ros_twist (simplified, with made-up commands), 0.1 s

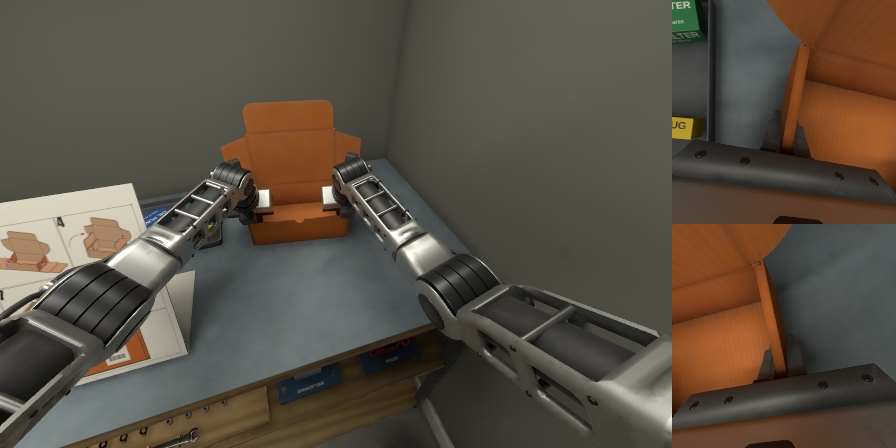R 670 -112 885, 51 -1 -86, -3 -100 0, 9. L 680 113 883, 49 -1 -87, -2 -100 0, 9. Base. Head -9 43. Camera 120 -12 1358, 72 -11 -68, -15 -99 0

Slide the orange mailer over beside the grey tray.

right_twist: {linear: {x: 0.000, y: 0.000, z: 0.000}, angular: {x: 0.00, y: 0.00, z: 0.00}}
right_gripper: {position: 0.023}
left_twist: {linear: {x: 0.000, y: 0.000, z: 0.000}, angular: {x: 0.00, y: 0.00, z: 0.00}}
left_gripper: {position: 0.025}
cmd_vel: {linear: {x: 0.000, y: 0.000}, angular: {z: 0.00}}
head: {pan: 0.00, tilt: 0.00}
